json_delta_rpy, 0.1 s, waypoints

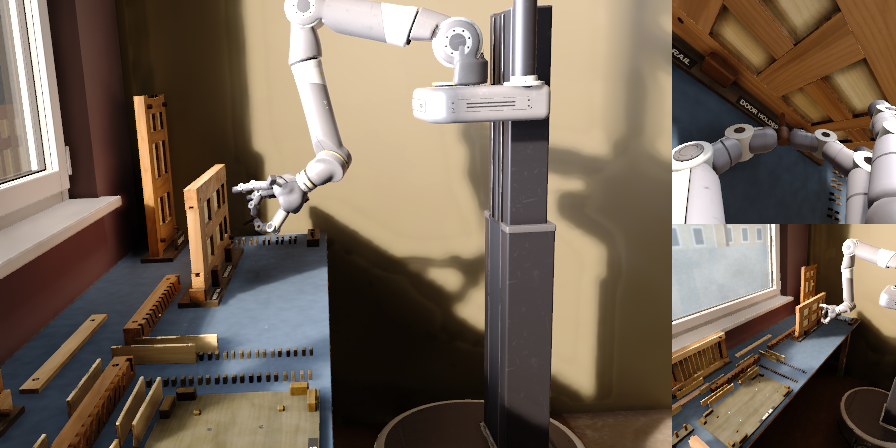R 604 -99 167, 80 -21 -56, 26 -72 65, 9, tips 0 -18 157, 30 99 175, 0 14 159, -30 98 176. Base. Camera 423 1704 529, -2 -98 -21, -100 3 -4

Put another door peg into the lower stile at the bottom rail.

{"arm": {"position": {"x": 22.7, "y": 79.3, "z": -50.0}, "rotation": {"roll": 8.5, "pitch": -12.0, "yaw": -5.0}, "grip": 0.00, "thumb": {"thumb_x": 0.0, "thumb_y": 6.1, "thumb_z": -2.8}, "index": {"index_x": 0.0, "index_y": -0.1, "index_z": 0.1}, "middle": {"middle_x": 0.0, "middle_y": -9.9, "middle_z": -5.5}, "ring": {"ring_x": 0.0, "ring_y": -0.1, "ring_z": 0.1}}, "base": {"forward": 0.2, "left": 0.0, "turn_left": 0.0}}
